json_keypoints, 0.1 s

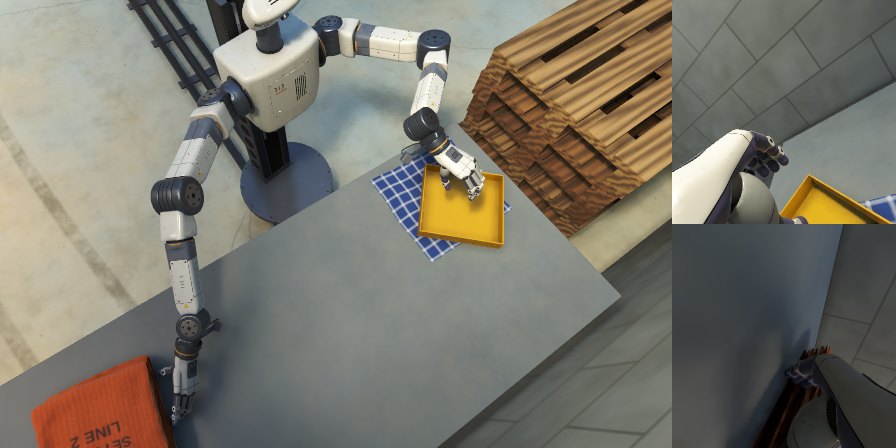R 575 -819 822, -20 -82 -54, 98 -17 -10, 96, tips 16 -13 123, 21 106 124, 4 106 125, -12 107 122, -38 122 87. L 728 113 1002, 42 5 -91, -90 -12 -42, 60, tips 15 -9 124, 21 -84 125, 4 -84 125, -12 -85 122, -28 -87 109. Base. Camera 881 -526 2006, -28 29 -91, 68 73 2
{"right": {"points": [598.7, -720.5, 887.5, 518.4, -808.8, 828.2, 632.1, -828.2, 816.4], "thumb": [16.2, -12.9, 122.5], "index": [20.9, 105.7, 124.2], "middle": [4.2, 106.4, 124.9], "ring": [-11.8, 106.8, 121.7], "little": [-37.6, 122.2, 86.9]}, "left": {"points": [677.5, 106.7, 1111.0, 691.7, 107.9, 985.2, 764.0, 117.3, 1019.2], "thumb": [15.2, -9.0, 124.2], "index": [21.0, -84.4, 125.2], "middle": [4.0, -84.4, 125.4], "ring": [-12.4, -84.9, 121.8], "little": [-27.8, -86.8, 109.2]}, "base": [0.0, 0.0, 0.000]}

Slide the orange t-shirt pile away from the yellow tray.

{"right": {"points": [598.5, -719.1, 888.1, 518.3, -807.5, 828.7, 632.1, -826.8, 817.0], "thumb": [15.2, -3.4, 123.5], "index": [20.8, 100.2, 124.7], "middle": [4.2, 99.9, 124.9], "ring": [-12.8, 100.8, 121.7], "little": [-33.2, 112.0, 95.0]}, "left": {"points": [677.6, 109.7, 1111.2, 691.9, 110.7, 985.7, 763.1, 119.4, 1018.7], "thumb": [15.1, -11.5, 124.2], "index": [21.0, -81.8, 125.2], "middle": [4.0, -81.8, 125.4], "ring": [-12.4, -79.8, 121.7], "little": [-27.8, -81.9, 109.2]}}
